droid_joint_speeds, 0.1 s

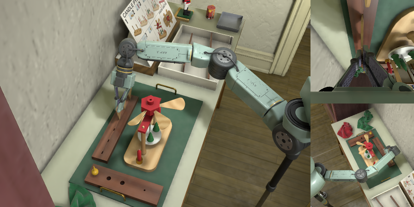R joints 53 100 -95 54 -51 85 103, 858 -174 887, 12 47 -87, -97 23 -1, 2. Torso joints 606. Base. Camera 661 703 1910, 4 -66 -75, -100 -8 3

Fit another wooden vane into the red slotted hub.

[-0.02, 0.08, 0.04, -0.06, 0.04, 0.09, 0.02, 1.00, 0.000, 0.000, 0.000, 0.00]
